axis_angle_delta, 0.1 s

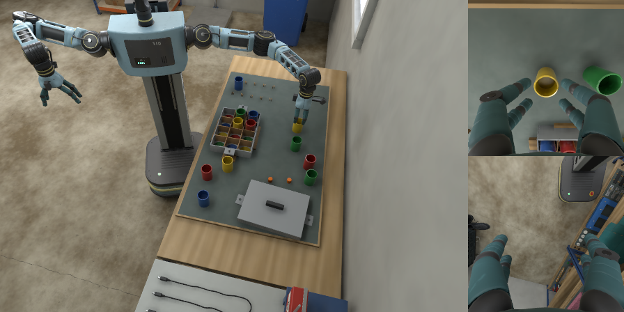R 296 -369 232, 0 0 -100, 0 100 0, 112, tips 19 -66 131, 19 66 131, -19 66 131, -19 -66 131. L 395 640 101, 0 0 -100, 93 -36 0, 43, tips 18 30 131, 19 -30 131, -19 -30 131, -19 29 131. Base. Camera 1359 204 1135, -60 8 -80, 13 99 1

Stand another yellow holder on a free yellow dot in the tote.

right position: 0.0 0.0 0.0; rotation: 0.55 -0.83 0.04 0.1
left position: 0.0 0.0 -0.6; gripper: 4.4; thumb: 0.0 0.0 0.0; index: 0.0 0.0 0.0; middle: 0.0 0.0 0.0; ring: 0.0 0.0 0.0
base: 0.0 0.0 0.0
